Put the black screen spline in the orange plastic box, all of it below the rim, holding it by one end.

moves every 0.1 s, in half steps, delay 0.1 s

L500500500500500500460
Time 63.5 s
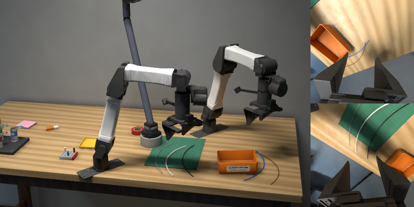C520 R519702691499600501580500561075 L603702723499600500581501559075

R493500485 L485502490500500500460
R482500463 L461504476498502499464
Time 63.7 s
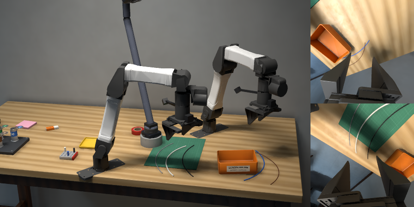C520 R519702691499600501580500561075 L603702723499600500581501559049

R465500437 L436508459499504497500
R454496415 L412514447498506496500
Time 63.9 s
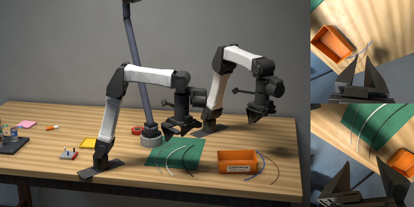C520 R517703687498600501580501560075 L598702720499600500582501558024

R447492403 L401518440498508496500
R447492401 L399524438498508496500
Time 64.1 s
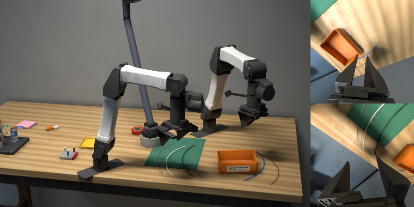C520 R512703678497600502580501560075 L589703714500600499583501556024

R445494400 L402528438498506496500
R445496397 L403534433499506497500
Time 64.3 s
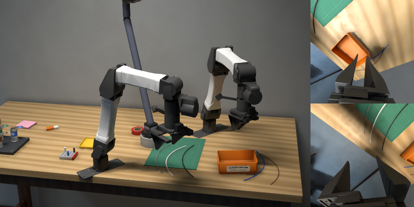C520 R507703668497600502580501560075 L579705709501600497585501553024

R445498397 L405536430498506496500
R450498396 L405538426496506495500
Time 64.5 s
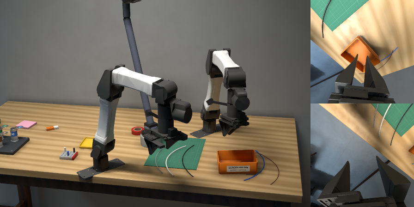C520 R501703658497600502580501560075 L569708703501600498586501551024

R459500404 L406540429496506495500
R468502420 L405544430496506495500
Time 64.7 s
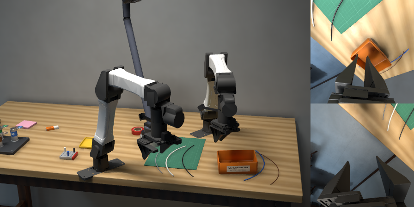C520 R496702648499600501580501560075 L560712696502600497587500549024

R478504447 L405552430496506495500
R491502474 L408558432496506495500
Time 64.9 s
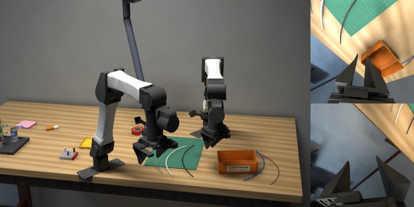C520 R493702641499600500580501560075 L550716690503600495588500547024

L420558440497506498500
R499500497 L433552452497506498500
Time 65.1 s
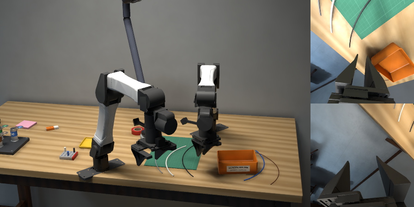C520 R492702640499600501580501560075 L542721684504600494589499545024

L454538468
L476522481
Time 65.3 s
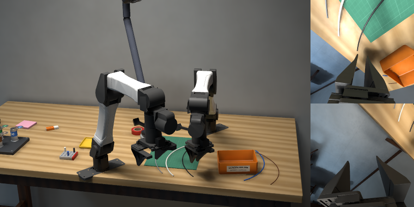C520 R492702640499600500580501560075 L536725681504600494590499544024

hold
hold
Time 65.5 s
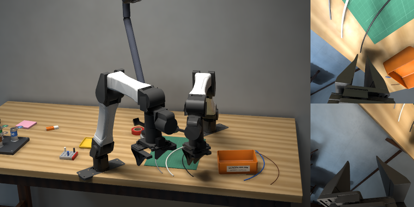C520 R492702640499600500580501560075 L534726680504600493590499543024

L497512493
L496532492499500497500
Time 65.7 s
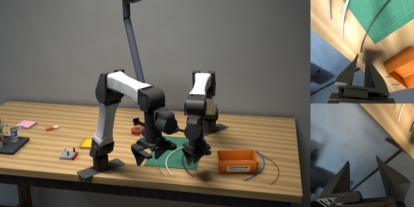C520 R492702640499600500580501560075 L534726680504600493590500543024

L491552492
L489560495501502498500
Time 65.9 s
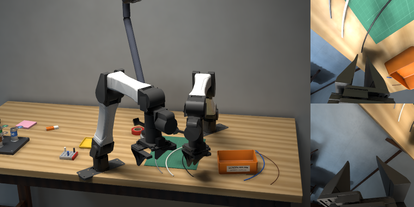C520 R492702640499600500580501560075 L534728679504600492590500543024

L491556499
L496548499
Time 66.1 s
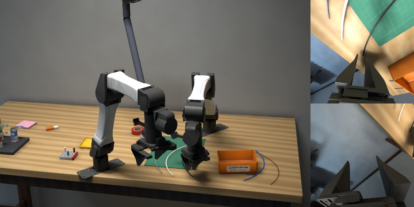C520 R492702640499600500580501560075 L532733678504600492591500542024

L498542503
L497538505
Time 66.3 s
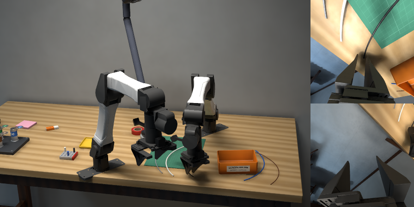C520 R492702640499600500580501560075 L532736678504600492591500542024

L497534505
L498528503
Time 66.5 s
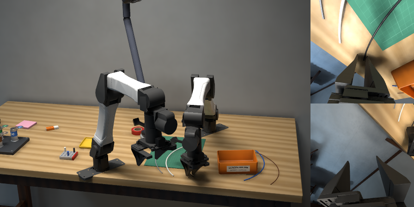C520 R492702640499600500580501560075 L532738678504600492591500542024

L499522504
L499522504502500497476
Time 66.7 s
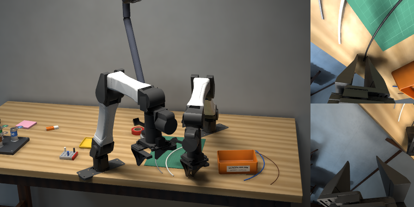C520 R492702640499600500580501560075 L532738678504600492591500542024

hold
hold
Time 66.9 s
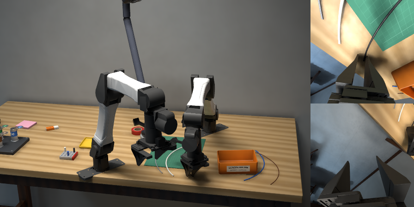C520 R492702640499600500580501560075 L532738678504600492591500542011

hold
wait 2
L499494509498500496500
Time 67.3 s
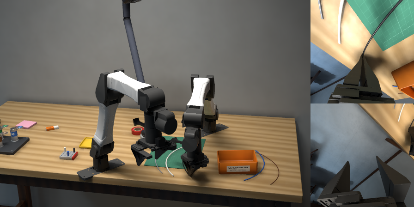C520 R492702640499600500580501560075 L532738678504600492591500542002

L499464512491498492500
L501422516479496488500
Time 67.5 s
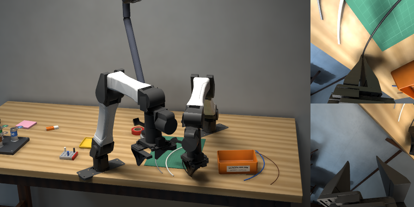C520 R492702640499600500580501560075 L532737679505600492591499542002

L502382511469496486500
L504366515460494485500
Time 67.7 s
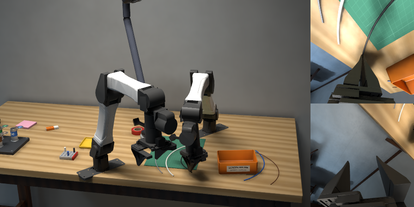C520 R492702640499600500580501560075 L533731681510599487590497543002

L505376521456492482500
L510394531460492480500
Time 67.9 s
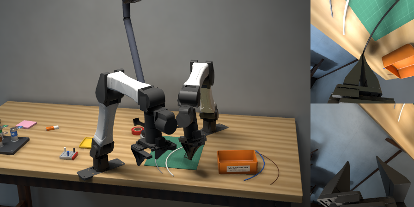C520 R492702640499600500580501560075 L533718682515595473589499545002

L511408530463492480500
L515410527464492478500
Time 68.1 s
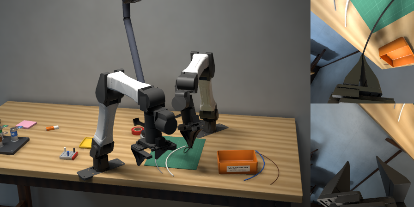C520 R492702640499600500580501560075 L534708684522589461588499547002

L518406527464492478500
L519398522465494481500
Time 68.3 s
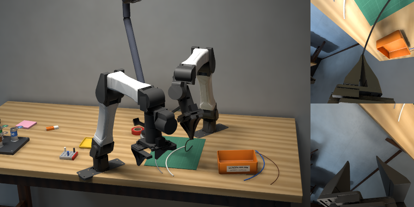C520 R492702640499600500580501560075 L535700687530582452587498549002

L520396521467498485500
L521398519471498485500
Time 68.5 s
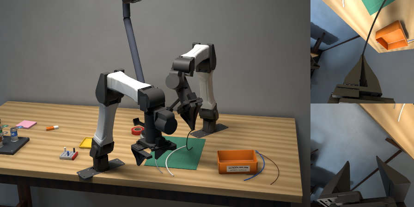C520 R492702640499600500580501560075 L537691689535574443586498551002

L520400516476500486500
L519398515476500486500
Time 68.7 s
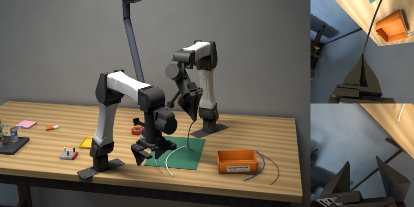C520 R492702640499600500580501560075 L539682690539568437586498552002

L522396517475500488500
L524394519475500488500
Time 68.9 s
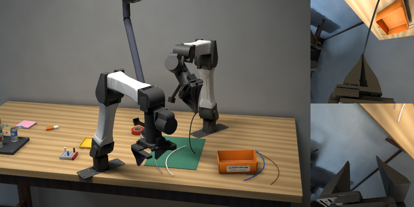C520 R492702640499600500580501560075 L541674691542561433586498552002

L524394519476502489500
L525398520476502489500
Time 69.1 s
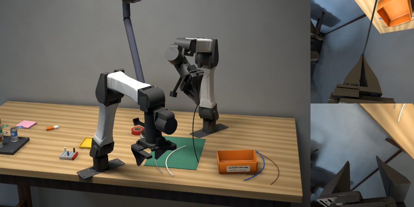C520 R492702640499600500580501560075 L543665692544554428586499552002

L531406526477500487500
L542418531479498488500
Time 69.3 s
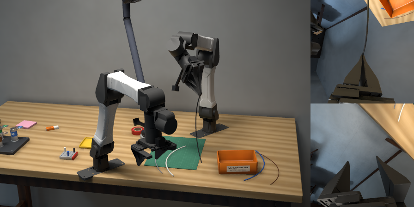C520 R492702640499600500580501560075 L545657693545548425586499551002

L553432532480498491500
L564450524483498493500
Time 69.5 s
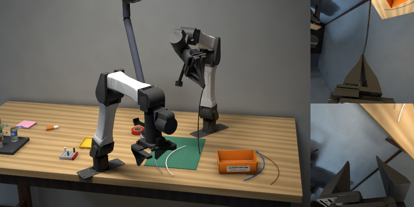C520 R492702640499600500580501560075 L549650696547541422586499552002

L575470515487494494500
L575484503493494495500
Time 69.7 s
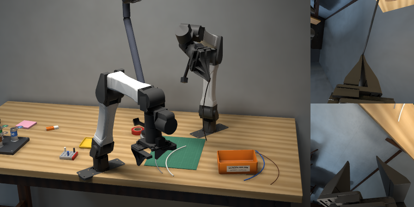C520 R492702640499600500580501560075 L556645698549536421585500553002

L572492498495496497500
L567494495497496498500
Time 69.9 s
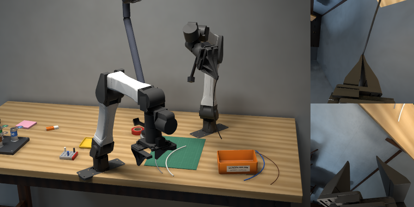C520 R492702640499600500580501560075 L563644698552534421584500555002

L564496495497496498500
L562494494496496499500
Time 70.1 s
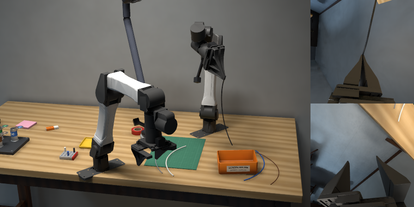C520 R492702640499600500580501560075 L570644697553533422583499556002

L564496495496496499500
L559496495496496499500
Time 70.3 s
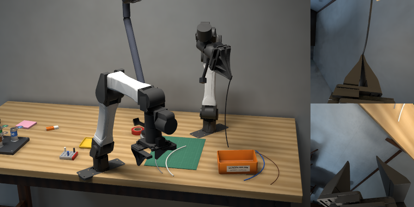C520 R492702640499600500580501560075 L576644696555532423582500558002

L554496496498498499500
L536496498
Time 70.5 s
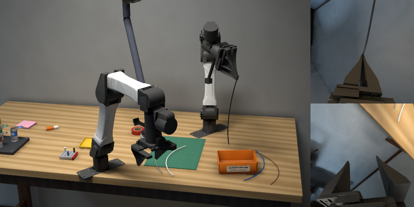C520 R492702640499600500580501560075 L581644696556531424580500559002

L514496500498500499500
L503496499
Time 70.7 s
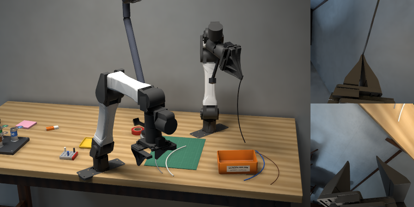C520 R492702640499600500580501560075 L584644696557532424580500560002

hold
hold
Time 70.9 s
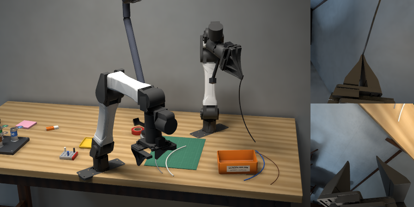C520 R492702640499600500580501560075 L585644695557531424580500560002

hold
hold
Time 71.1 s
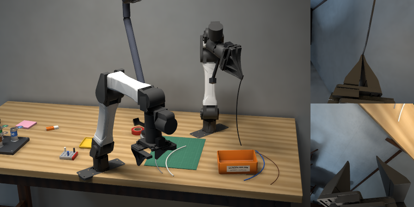C520 R492702640499600500580501560075 L585644695557531424580500560002

hold
hold
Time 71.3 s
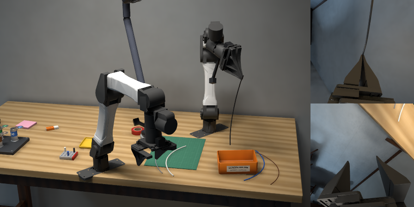C520 R492702640499600500580501560075 L585644695557531424580500560002

hold
hold
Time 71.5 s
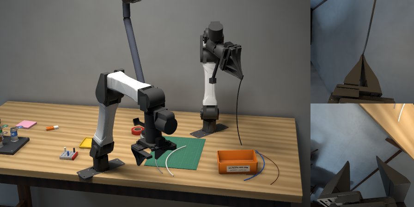C520 R492702640499600500580501560075 L585644695557531424580500560002

hold
hold
